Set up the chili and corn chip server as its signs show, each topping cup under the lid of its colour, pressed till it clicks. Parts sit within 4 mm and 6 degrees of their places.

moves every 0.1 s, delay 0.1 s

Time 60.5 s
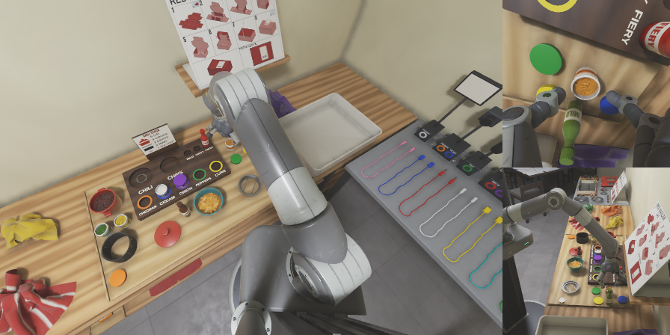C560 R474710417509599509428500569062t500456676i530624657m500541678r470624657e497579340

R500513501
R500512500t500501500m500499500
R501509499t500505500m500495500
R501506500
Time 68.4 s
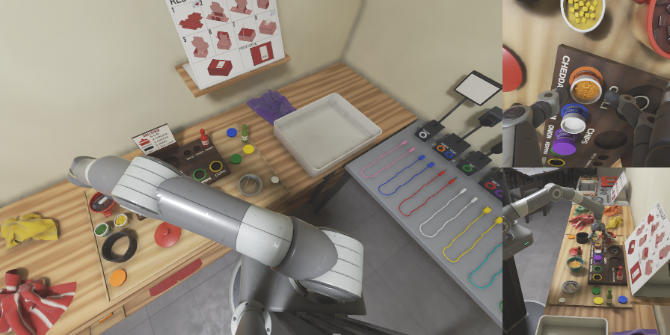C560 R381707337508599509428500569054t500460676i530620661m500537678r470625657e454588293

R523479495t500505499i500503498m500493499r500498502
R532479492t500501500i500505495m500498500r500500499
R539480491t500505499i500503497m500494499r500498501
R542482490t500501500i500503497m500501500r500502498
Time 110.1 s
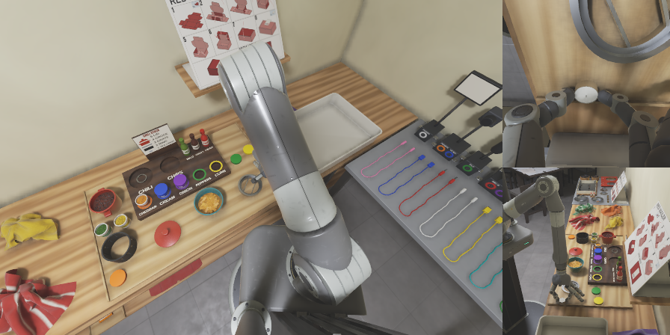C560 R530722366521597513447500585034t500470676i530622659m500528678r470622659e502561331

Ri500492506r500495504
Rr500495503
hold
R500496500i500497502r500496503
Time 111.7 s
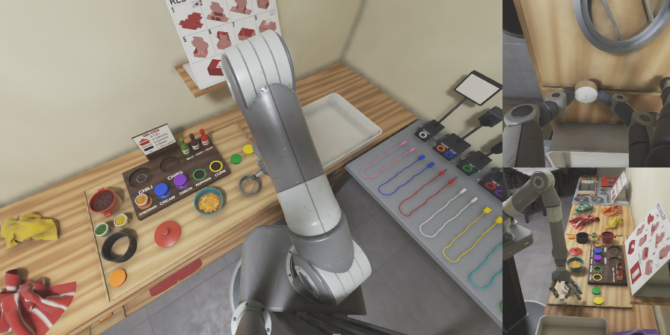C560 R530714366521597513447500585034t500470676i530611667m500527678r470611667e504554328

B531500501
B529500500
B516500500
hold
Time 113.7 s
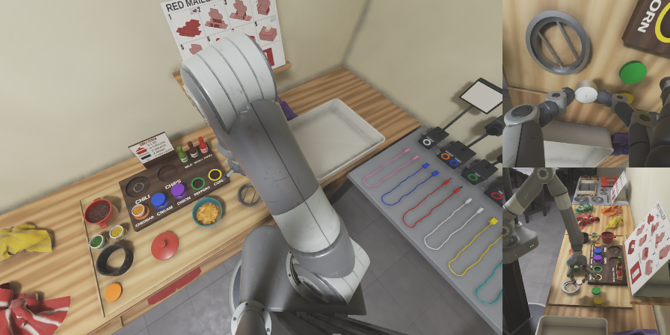C560 R493702363517597518429500571034t500470676i530611667m500527678r470611667e491547308

R448500496500490500500
R449500496500490500500
R449500496500491501500
R449500496500491501500
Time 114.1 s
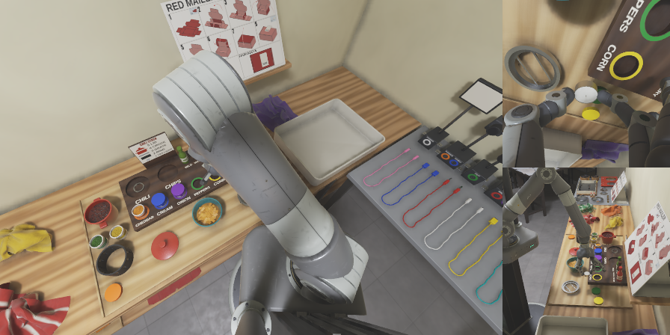C560 R469702362515597520420500559034t500470676i530611667m500527678r470611667e483551303

R449500496500490500500
R448500496500490500500
R448500496500490501500
R448500496500490501500
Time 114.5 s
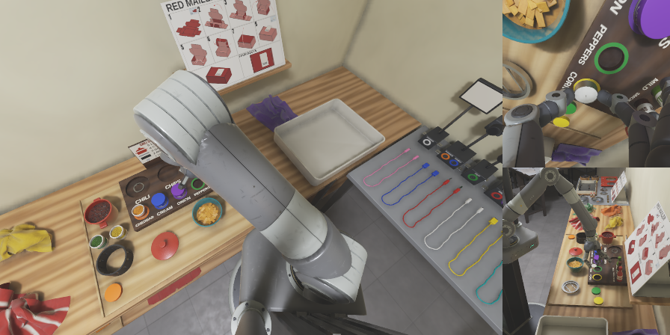C560 R446702360512597521412500547034t500470676i530611667m500527678r470611667e477556302

R449500497500491501500
R449500497500491501500
R449500496500490500500
R449500496501490500500
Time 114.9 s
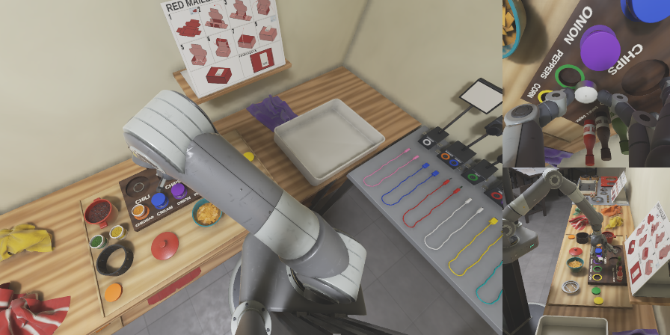C560 R422702359508597522406500533034t500470676i530611667m500527678r470611667e470565301

R448500496501490501500
R448501496500490501500
R449502497500491501500
R449504497500491501500
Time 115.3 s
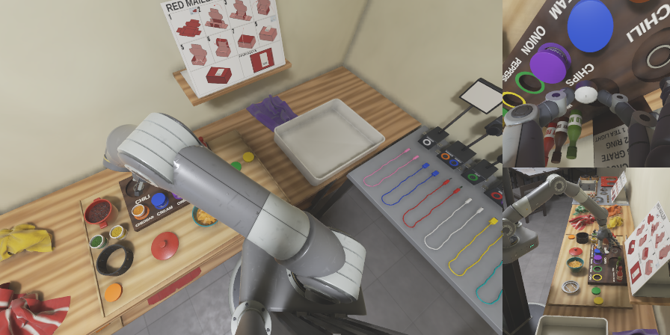C560 R399703357505597524402501519034t500470676i530611667m500527678r470611667e462577301

R450506497500490501500
R453510496500491501500
R458513497501493501500
R466516498501494501500
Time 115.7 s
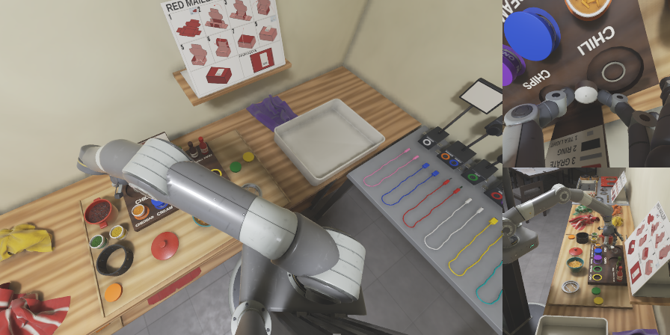C560 R377706355502597524400501505034t500470676i530611667m500527678r470611667e455597301

R475517499501495501500
R486516500500496502500
R494513500500497502500
R498507501
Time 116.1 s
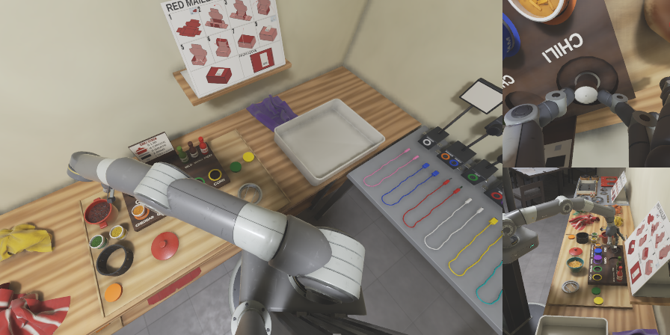C560 R368714355500597524400500498034t500470676i530611667m500527678r470611667e453611301

hold
hold
R501499500500500500500
hold
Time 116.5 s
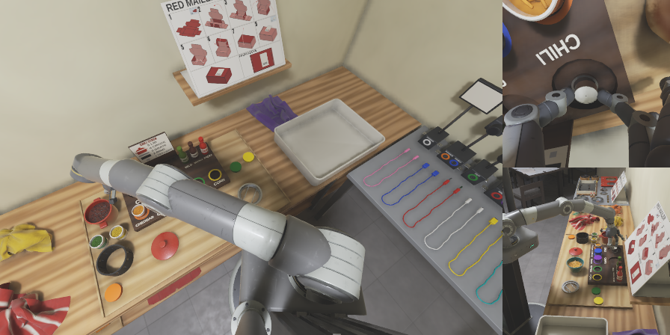C560 R368715355499597524400500497034t500470676i530611667m500527678r470611667e453611301

hold
R501502501499500500500
R502505502498500500500
R502507502
R501507501
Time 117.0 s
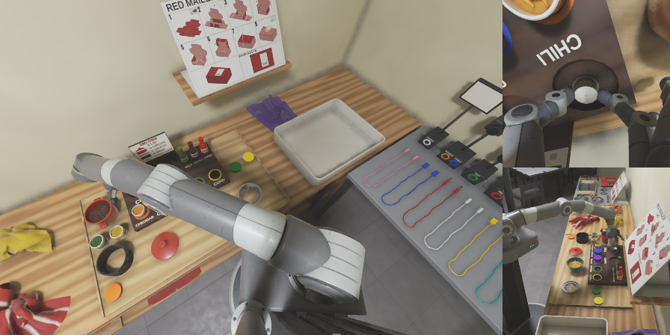C560 R368717355499597523400500497034t500470676i530611667m500527678r470611667e453613302

R500506500
R500504500
R500502500
hold
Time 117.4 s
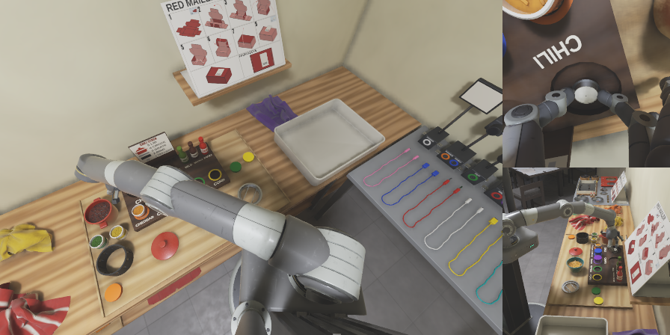C560 R368719355499597522400500497034t500470676i530611667m500527678r470611667e453615302

hold
Rt500503499m500495498
R501499500t500501500m500498500
Rt500499500m500501500
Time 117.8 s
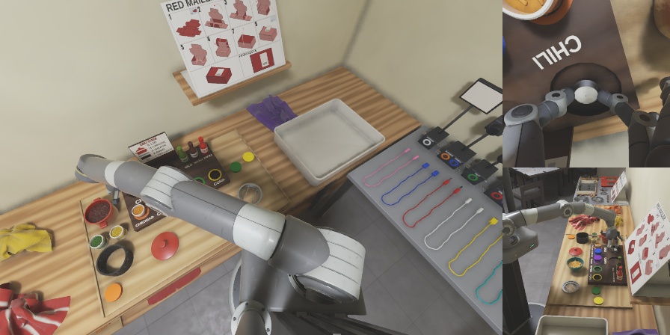C560 R368719355499597523400500497034t500470676i530611667m500527678r470611667e453615302

R500499500t500498500m500502500
Rt500496500m500503500
Rt500495500m500504500
Rt500494500i500506496m500507500r500507495
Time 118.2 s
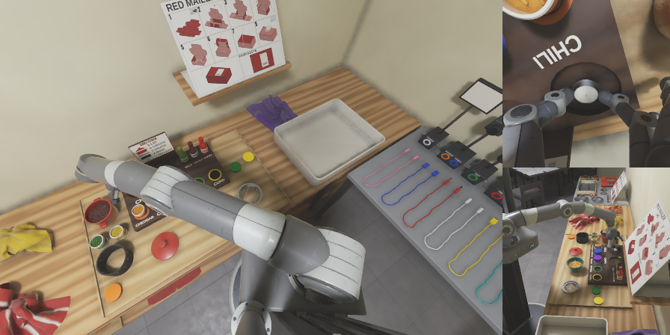C560 R368719355499597523400500497039t500467676i530611667m500530679r470611667e453615302

Ri500510493r500510493
Ri500510492r500511492
Ri500507494r500508494
R500496500i500503497
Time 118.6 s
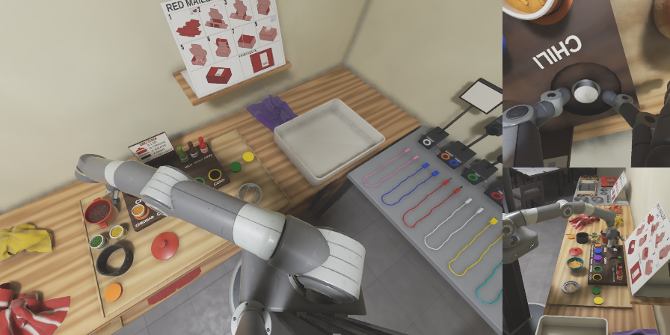C560 R368719355499597523400500497050t500463676i530621661m500536679r470621660e453615302

R500492500i500505496r500502498
R501488500r500501499
R501486500i500505496
R500486500i500502498r500503497
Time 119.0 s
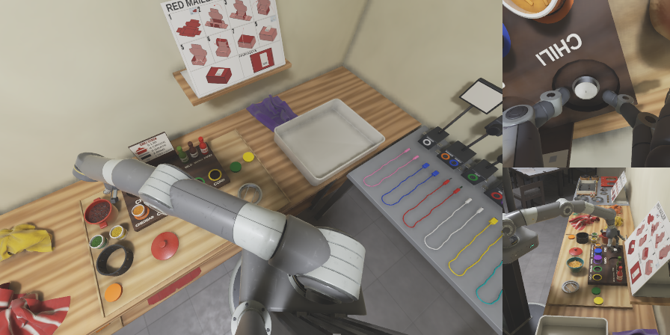C560 R368715355499597523400500497051t500462676i530623658m500536679r470622659e453611302

R500490500m500499500
R501494500i500501499
hold
Ri500503497
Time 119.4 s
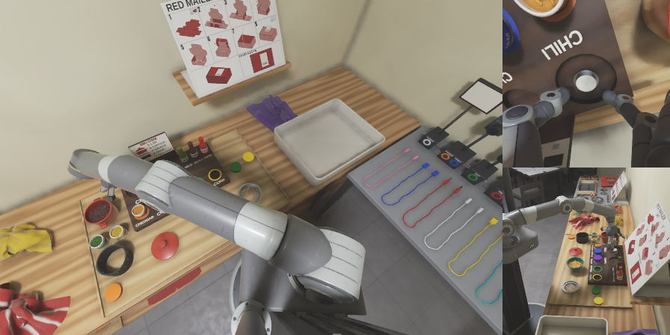C560 R368711355499597523400500497050t500462676i530623659m500536679r470622659e453608302

hold
hold
R500500500t500495501i500500499m500505501r500501499
Rt500480505i500493506m500519504r500493506
Rt500464505i500480513m500536503r500484512
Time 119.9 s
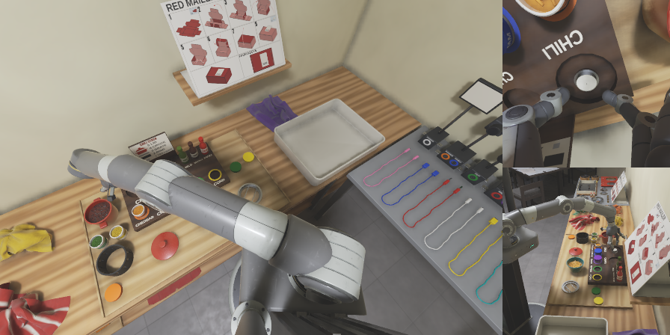C560 R368711355499597523400500497054t500460677i530620661m500538679r470622660e453609302

Rt500453500i500473516m500541500r500474516
Rt500464496i500477512m500537496r500479512
Rt500479495m500523495r500485507
Rt500487495i500494502r500492503
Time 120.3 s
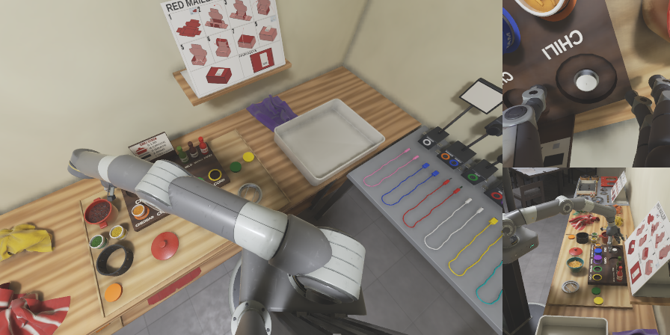C560 R368711355499597523400500497144t500416679i530594677m500583680r470597676e453609302

hold
Rt500497498i500497500m500499500r500496501
R502496499t500503499i500495500m500495500r500494500
R505490498499500500500i500495500m500495500
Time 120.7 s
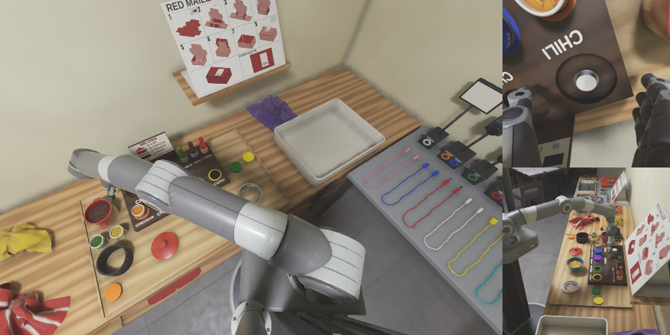C560 R368711355499597523400500497152t500409676i530589678m500589678r470590678e453607302

R512486496t500504500i500495500m500496500r500495500
R522485493t500504500i500495500m500496500r500495500
R531487488499500500500t500504500m500496500r500495500
R538490485t500503500
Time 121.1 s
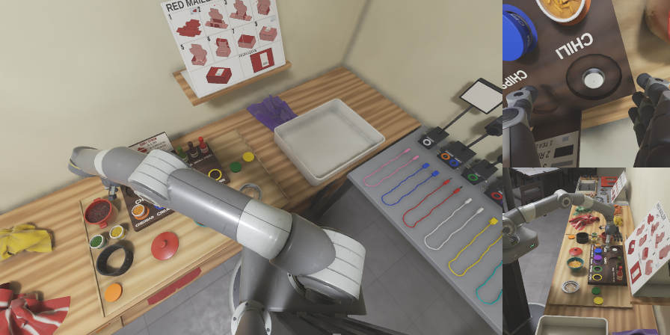C560 R375705353499598522400499497145t500414676i530582678m500582678r470582678e457589302

R543494483498500499500i500499500r500499500
R546497482t500501500
R548498482498500499500i500499500m500499500r500499500e517463492
R549498482498501499500t500499500i500501500m500501500r500499500
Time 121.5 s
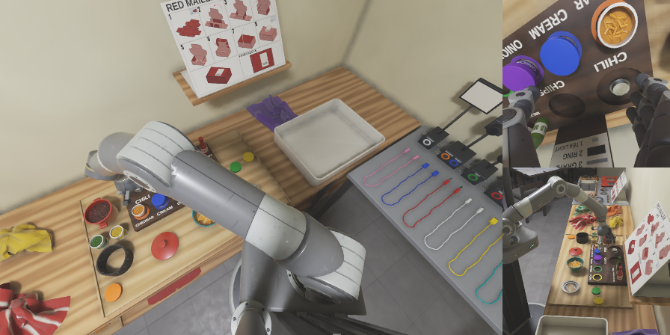C560 R394703345498598520400499497140t500417676i530580678m500580678r470581678e465569299

R549499482498501499500t500500499r500501500
R549499482497500499500i500501500m500501500r500501500
R548499482t500501500
R548499482498500498500
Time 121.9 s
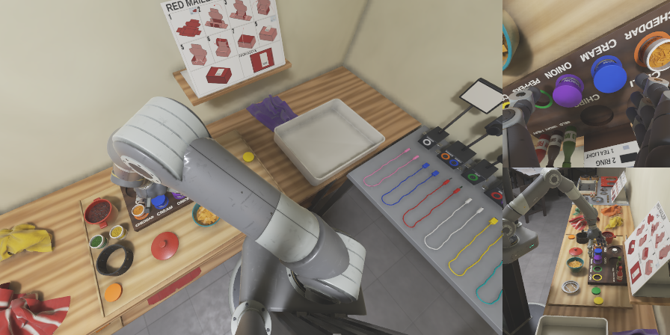C560 R416702337498599517400499497141t500417676i530581678m500581678r470581678e474556296

R548499482498500498500
R547499482498500499500
R546499483498501499500
R542499484498501499500
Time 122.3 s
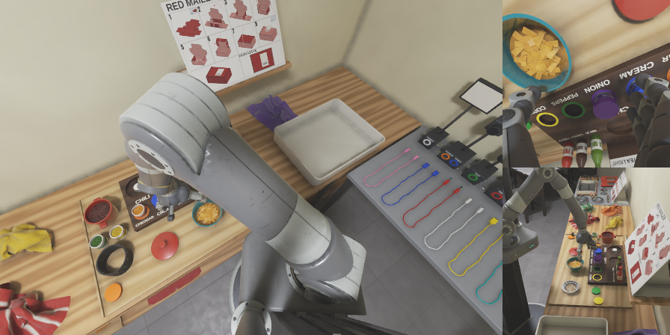C560 R437702329499599515400499497140t500417676i530581678m500581678r470581678e482547294

R536501486
R530504489499500499500
R521506493
R512507496499500499500
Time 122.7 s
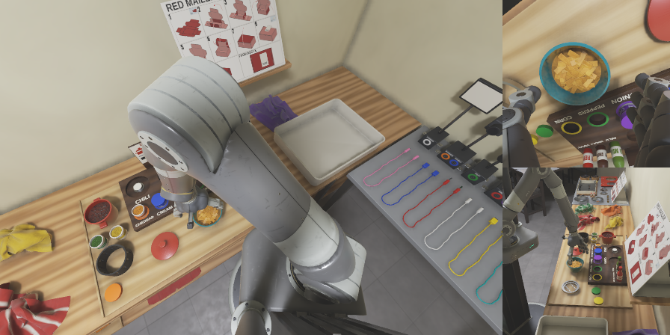C560 R452703323499599513400500497140t500417676i530581678m500581678r470581678e486543292

R506506498
R502503499
hold
hold
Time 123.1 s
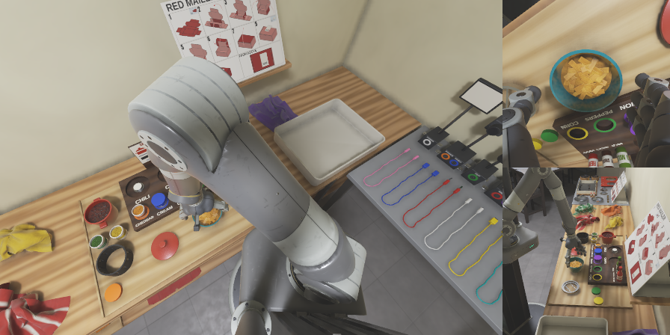C560 R455705322500599513400500497140t500417676i530581678m500581678r470581678e485544293

hold
R500504500
R500508500
R499511500
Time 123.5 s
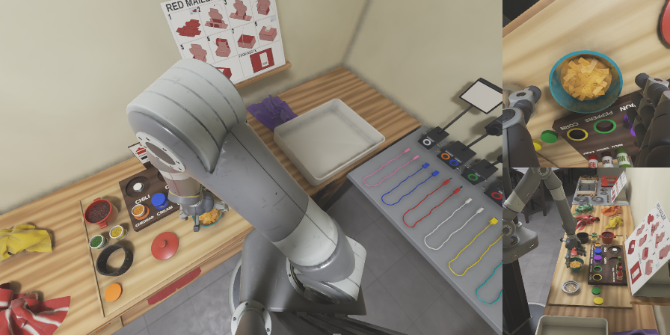C560 R455706322500599512400500497140t500417676i530581678m500581678r470581678e484546293

R500513500
R501513500
R500510500t500504500i500496500m500496500r500496500
R500507499r500495500
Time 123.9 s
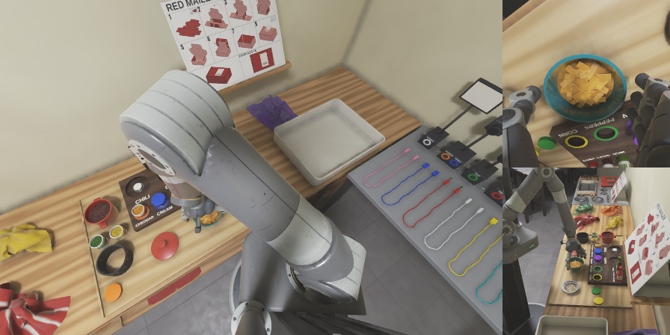C560 R455712322500599512400500497139t500418676i530580678m500580678r470580678e479550294

R500505500t500504500i500496500m500496500r500495500
Ri500496500m500496500r500495500
Rt500502500i500496500m500496500r500495500
Rt500502500i500496500m500496500r500495500
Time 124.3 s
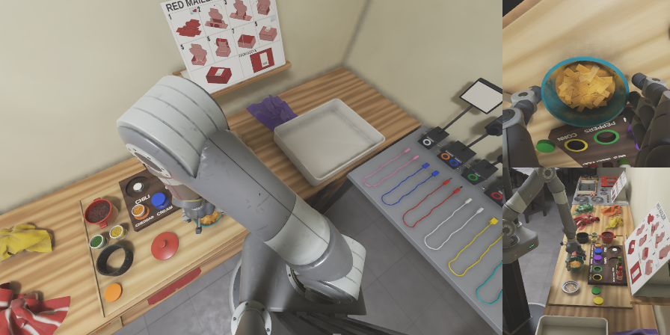C560 R454713322500599513400500497128t500423676i530574678m500574678r470572678e478551294

Rt500503500i500496500m500496500r500495500
Rt500503500i500496500m500496500r500495500
Rt500503500i500496500m500496500r500495500
Rt500498500i500496500m500496500r500495500
Ri500496500m500495500r500495500
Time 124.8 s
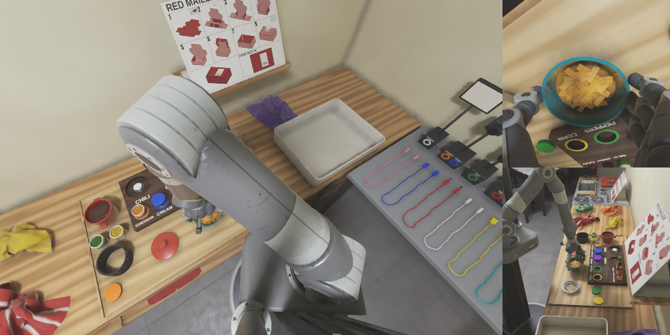C560 R454713322500599513400500497122t500423676i530568678m500569678r470565678e478551294

Ri500496500m500500499r500495500
Ri500495500m500501500r500495500
Ri500495500r500495500
Ri500495500r500499500
Ri500495500r500501500
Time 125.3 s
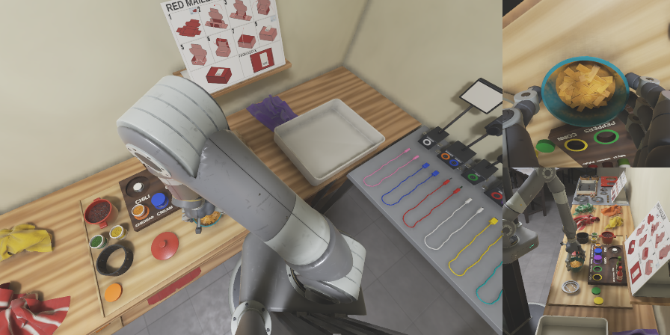C560 R454713322500599513400500497125t500422676i530562678m500570678r470562678e478551294

Ri500495500r500501500
Ri500495500
Rt500508500i500499500m500498500r500498500
Rt500513500i500497500m500496500r500496500
Rt500516501i500495500m500494501r500493500
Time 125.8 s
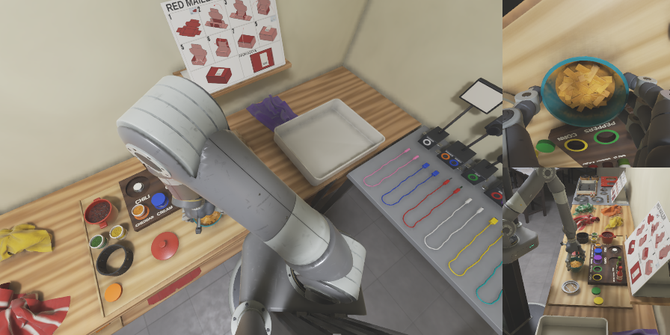C560 R455713322500599513400500497120t500425676i530560678m500569678r470562678e478551294

Rt500515501i500492500m500493501r500492500
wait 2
R500493500r500492501
R499486500500499500500
R498477502500498500500
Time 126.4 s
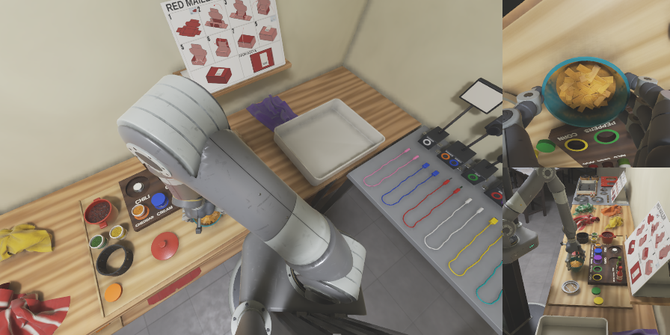C560 R455711322500599513400500497118t500427676i530560678m500568678r470562678e481548294

R495469505500498500500
R489467511500498500500
R481469517500497500500
R473475525499496500500
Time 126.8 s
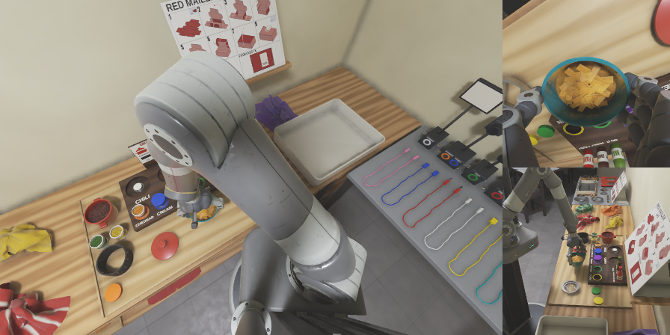C560 R450699326499599513400500493118t500427676i530560678m500568678r470562678e490541295

R467483531499496500500
R464491534500496500500
R463496534500496500500
R463497535500496501500
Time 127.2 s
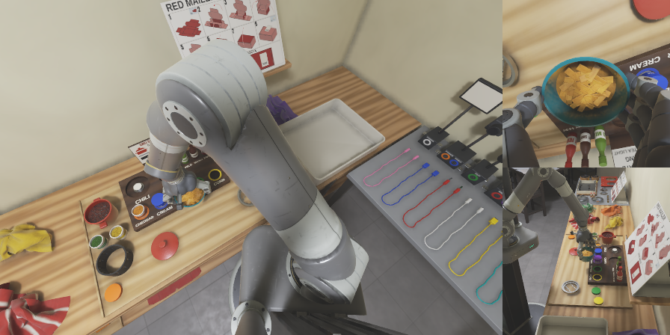C560 R436692339499599512401501487118t500427676i530560678m500568678r470562678e489547303

R463497536501496501500
R463498535501496501500
R463498534500496501500e484526515
R463498534500496501500e483529515
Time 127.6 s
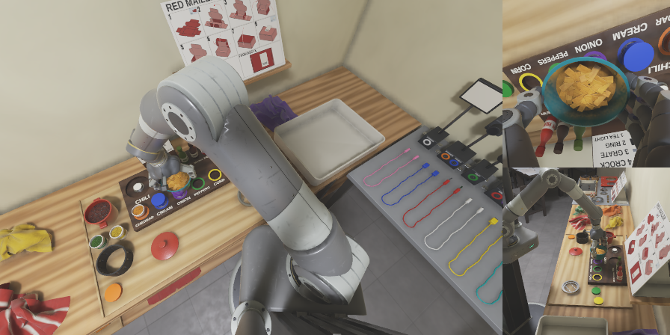C560 R419692356498599511402501481118t500427676i530560678m500568678r470562678e482558312

R463499534501496501500
R468505530501496501500
R474511524501496501500
R482517517
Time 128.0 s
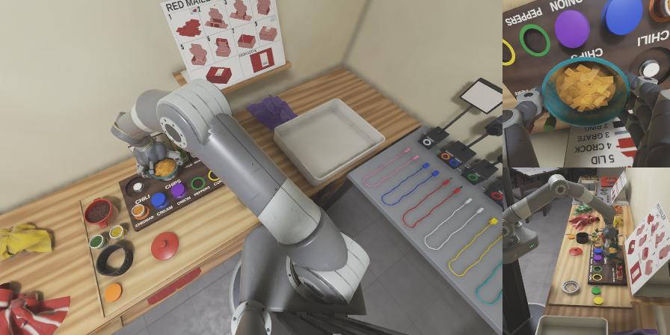C560 R404694369498599511403501475118t500427676i530560678m500568678r470562678e475573318

R489521510501498501500
R494519505
R498513502501499501500
R500505500
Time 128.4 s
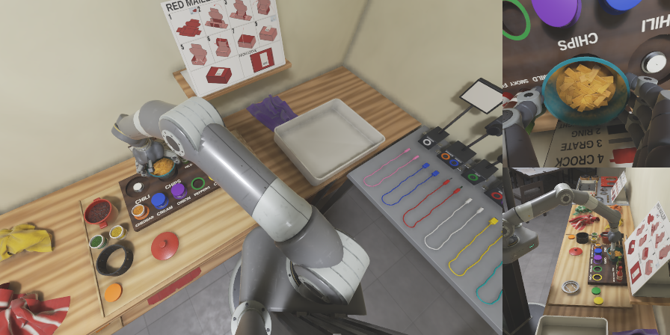C560 R399702374497599512404500472118t500427676i530560678m500568678r470562678e472582321

hold
hold
hold
R501502500
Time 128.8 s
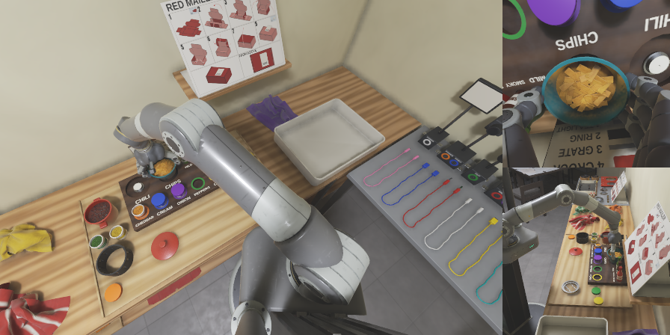C560 R399703374497599512404500472118t500427676i530560678m500568678r470562678e472582321

R501506501
R501508501
R500508500
R501508499
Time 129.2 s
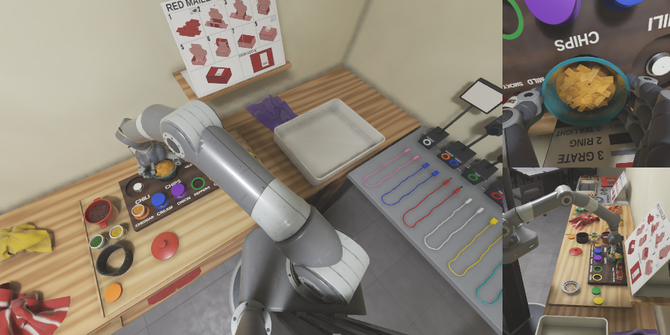C560 R400707374497599512404500472118t500427676i530560678m500568678r470562678e472584321

R501508499
R500506500
R500503500
R500501500
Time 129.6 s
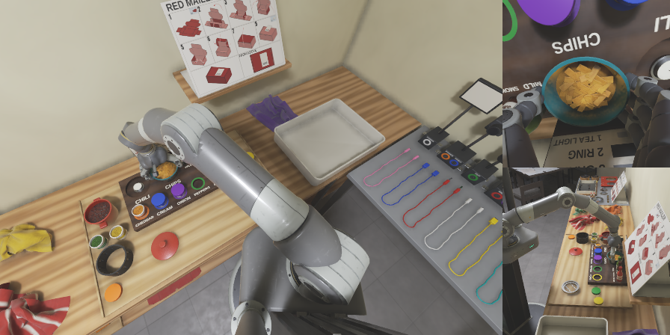C560 R400710374497599512404500472118t500427676i530560678m500568678r470562678e471586322

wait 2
Rt500507501i500496500m500497500r500496500
Rt500501500i500500501m500500501r500500501
Rt500499500i500502500m500502500r500502500
Rt500498500i500503500m500503500r500503500
Rt500496500i500504500m500504500r500504500
Rt500494500i500512500m500508500r500510500
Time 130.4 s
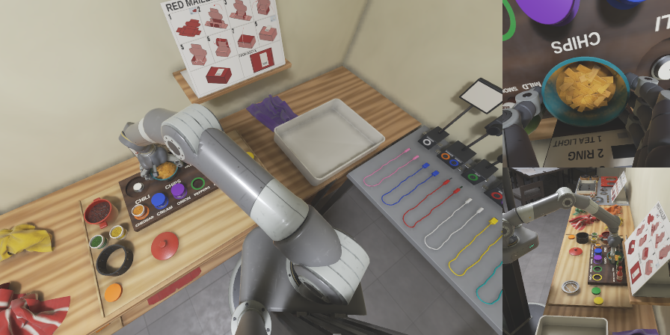C560 R399710374496599512404500472123t500424675i530562678m500570678r470564678e471586322

Rt500490500i500516500m500512500r500515500
Rt500494501i500515500m500508500
Rt500497500m500503499r500508499
Rm500499500
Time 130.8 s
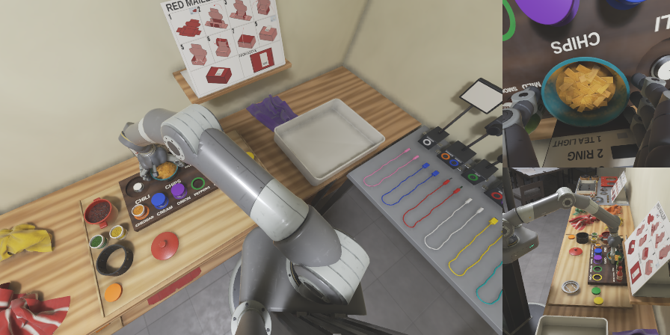C560 R399710374497599512404500472143t500416676i530579678m500582678r470579679e471586322

Rt500501500
R501495500
R501488500t500503500i500499500m500498500r500498500
R500483499t500506500i500491500m500495500r500494500
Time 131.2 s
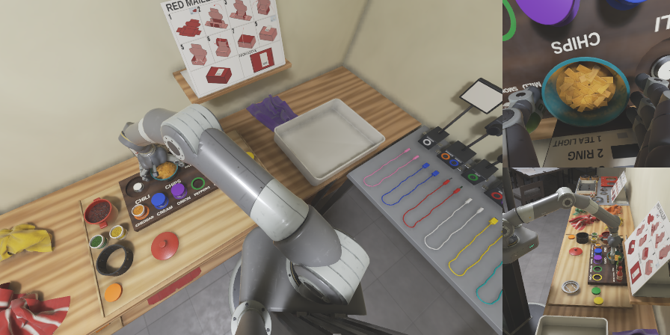C560 R400709374497599512404500472140t500417676i530581678m500581678r470581678e472584322

R499482498t500505500
R497485491t500503500i500496500m500495500r500495500
R495489482t500502500i500497500m500495500r500496500
R492494470501500500500t500502500
